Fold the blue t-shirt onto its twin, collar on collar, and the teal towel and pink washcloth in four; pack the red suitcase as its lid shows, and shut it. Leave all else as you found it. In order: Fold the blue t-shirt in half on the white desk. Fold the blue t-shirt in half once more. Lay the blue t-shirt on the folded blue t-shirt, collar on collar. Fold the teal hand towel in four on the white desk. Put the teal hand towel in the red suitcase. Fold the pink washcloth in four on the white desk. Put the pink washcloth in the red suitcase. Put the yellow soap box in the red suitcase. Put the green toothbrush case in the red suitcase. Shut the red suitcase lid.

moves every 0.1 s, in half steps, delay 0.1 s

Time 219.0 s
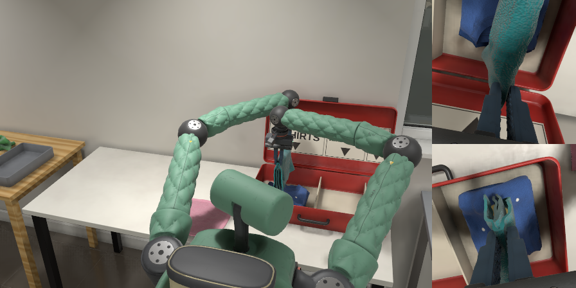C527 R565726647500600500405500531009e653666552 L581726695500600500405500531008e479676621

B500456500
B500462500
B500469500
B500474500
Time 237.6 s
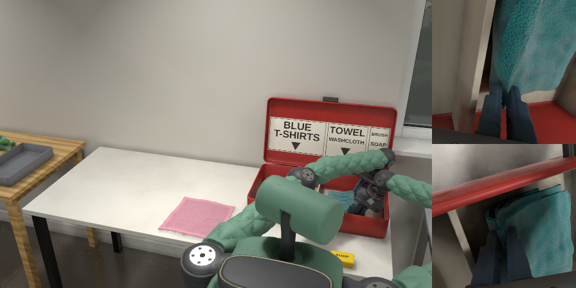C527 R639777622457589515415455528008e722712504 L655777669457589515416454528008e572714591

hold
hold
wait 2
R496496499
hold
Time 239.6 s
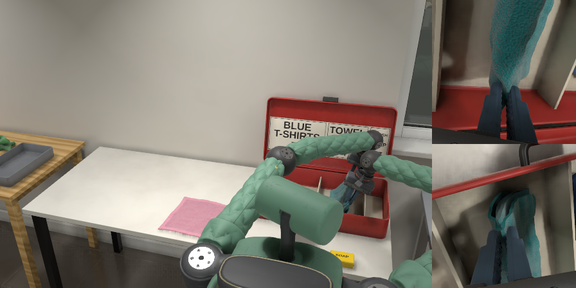C527 R630758625472595509409470530008e714695514 L646758672472595510409470530008e551695602

R471450508496500489500 L470450507496500489500
R468452509496500489500 L468454509496500489500
R468452509497500490500 L467454508496500489500
R467452508497500490500 L466452509497500490500e476492509
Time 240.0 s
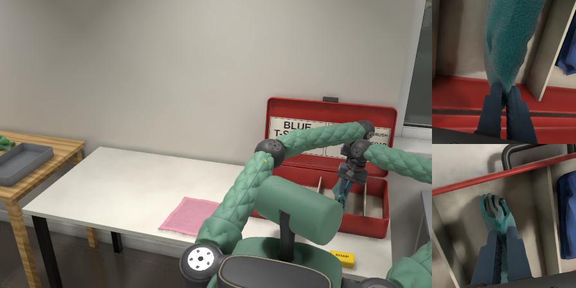C527 R624749627479598507408478531008e708689520 L640749674478597506407478530008e541689606

R467454508497500490500 L466452509498500489500e476488509
R467454508497500490500 L467454508497500490500
R464456508496500489500 L464454508496500489500
R463456510496500489500e457470540 L464456508496500489500
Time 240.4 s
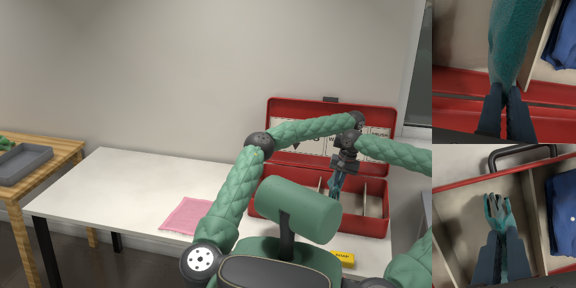C527 R618740629485599504406485531008e702682526 L633740676485599505406484531008e531683608

R459460512497500490500e456470539 L459460512497500490500
R456466512497500490500 L455466514497500490500
R452476514499500492500 L453476512497500490500
R448486516499500492500 L449486514498500493500e463510512
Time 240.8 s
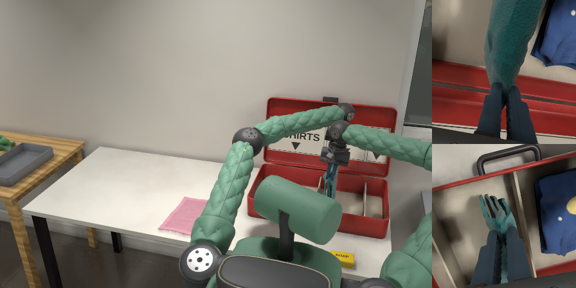C527 R609734632491600503406491532008e693675532 L625734679491600503405491531008e520680611

R448494516498500493500 L446494515498500493500e465510514
R449500514498500493500 L446498515498500493500
R452512511 L452510514
R460526510e470514537 L461526508
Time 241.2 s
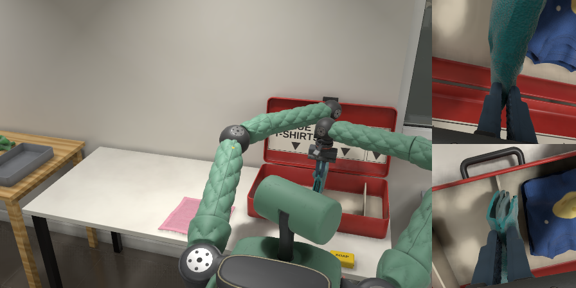C527 R599734635496600501405495532008e685673540 L615734683495600502405495531008e509679614

R478540506e484524528 L476542505
R489546502500500503500e496532522 L489546502502500501500
R497542498e504534515 L497540498
R500528497500500503500e503528512 L498528496500500503500
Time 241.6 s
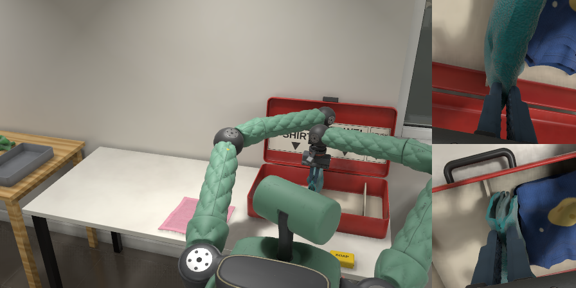C527 R596744636494600501405494532008e684676542 L612744684494600502405494531008e506683616

R497514498502500501500 L497514498
hold
hold
R497496498
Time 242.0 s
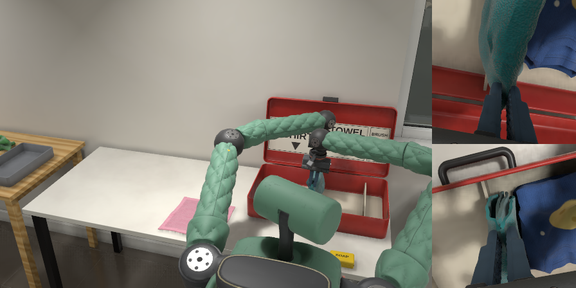C527 R596746636493600502405493532008e685677543 L611746684493600502405493531008e506684616

hold
hold
hold
R500496497
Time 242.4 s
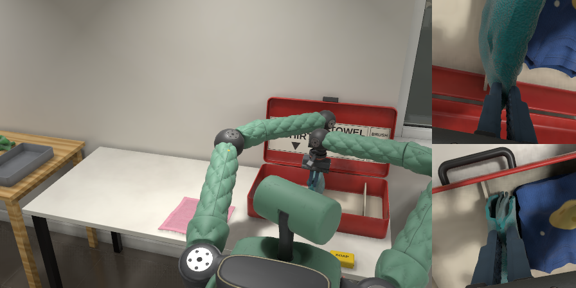C527 R596746636493600502405493532008e685677542 L612746684493600502405493531008e506684616

hold
hold
R498498499
hold
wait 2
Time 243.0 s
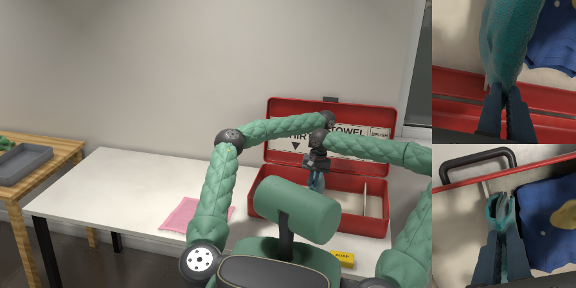C527 R596746636493600502405493532008e685677542 L612746684493600502405493531008e506684616

R502498497500500503500 L502498497502500501500
R509500494502500504500 L509502494502500504500
R516504492502500507500 L516504492502500507500
R522506491503500510500 L520506490504500511500
R523508490503500512500 L523506490506500512500
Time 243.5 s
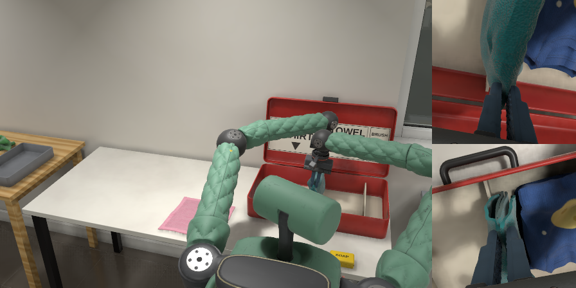C527 R598747635489599503406489532008e690680539 L614747683489599503406489531008e512684615

R523506490505500514500 L523506490506500512500
R523506490505500514500 L520506490504500511500e566518489
R522506491505500514500 L520506490504500511500e567518488
R519508492503500512500 L522506491505500514500
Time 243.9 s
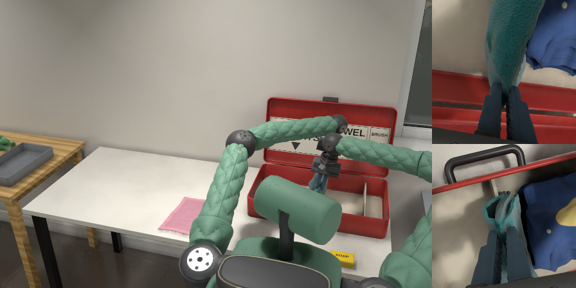C527 R604749634480598506407479531008e698686533 L619749681481598506407480531008e521684613

R520510493503500512500 L523510490505500514500
R522510491504500511500e525532484 L520510490506500512500
R522512491504500511500e523528482 L519510492504500511500
R520510490504500511500e522532484 L517510490504500511500
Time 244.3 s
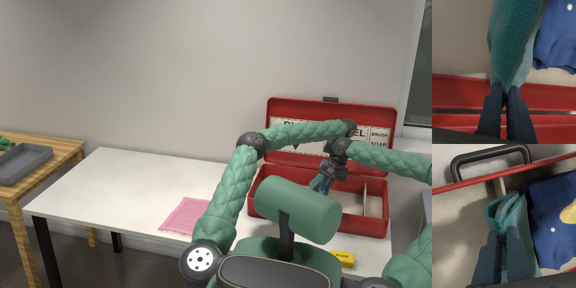C527 R609751632472596509409471530008e704690528 L624751680473596510409471530008e530686610

R519512492503500512500 L519512492504500511500
R519514492503500512500 L520512490504500511500
R519514492503500510500 L519514492504500511500
R516516492503500510500 L516516492504500511500
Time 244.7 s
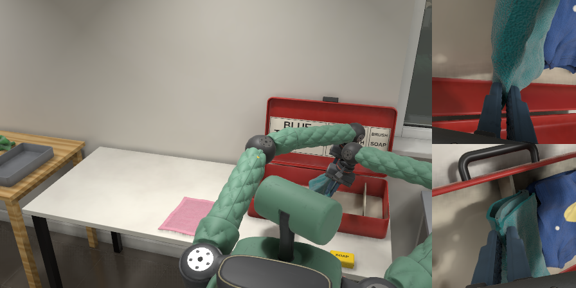C527 R613755630465593511412463529008e709696523 L629754678466593512411464529008e539689607

R513516492503500510500 L513518492503500510500
R513518492503500510500 L514520491503500510500
R515520494504500508500 L512518494503500510500
R512520494504500508500 L513520492504502508500
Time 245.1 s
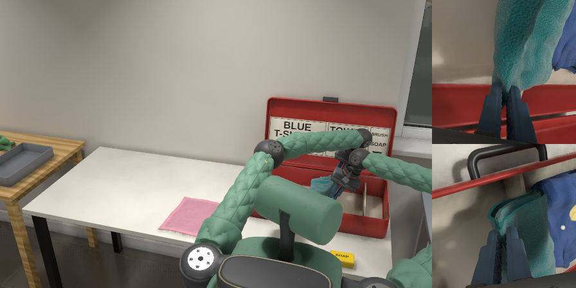C527 R617759629459590513414457529008e713702519 L633759677459590514414457528008e546693605

R513522492502500507500 L510522493504500508500
R510522493502500507500e509526494 L509524492502500507500e550546480
R509524494 L509524494e552546481
R508524496502500504500 L505522496502500504500
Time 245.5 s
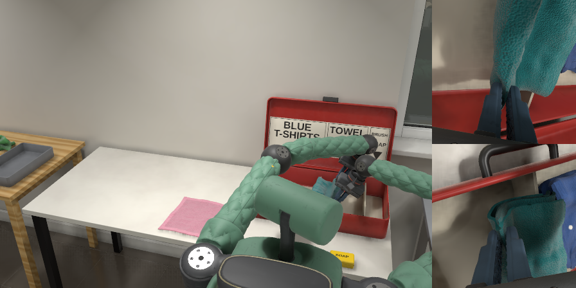C527 R620764628454588515417452528007e716706515 L636764676455588515416452527008e551697603

R507524498 L505524494
R505520496500500503500 L504520495
R502512497500500503500 L502514497500500503500
R500504497
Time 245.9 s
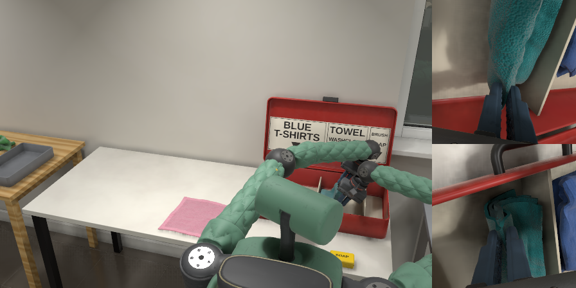C527 R622769628453587515418450527007e717709514 L637769675454587516417451527008e554700602

hold
L494496498
hold
hold
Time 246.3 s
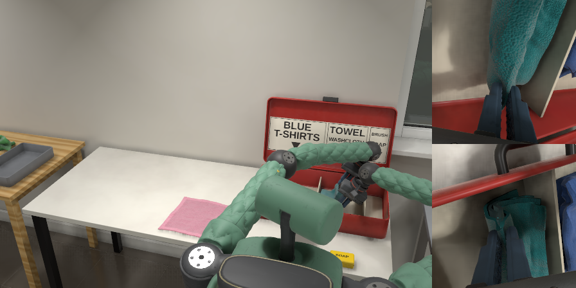C527 R622770627452587515418450527007e717709514 L637770675453587516418450527008e554700602

hold
R502500497 L502498497
R508500496 L506500495
R515502494 L514504491
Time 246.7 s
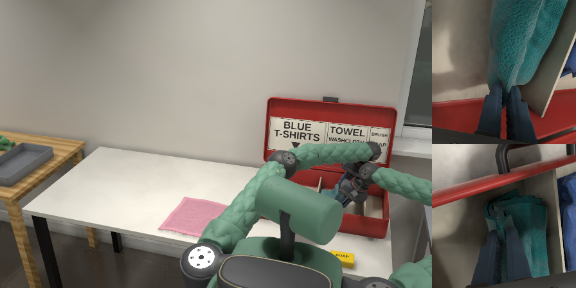C527 R623770627452587515418450527007e717710513 L639770675453587516418450527008e556701601

R519504492 L517506490
R522506491 L518506489
R522506491 L517506490
R520506490 L518506489
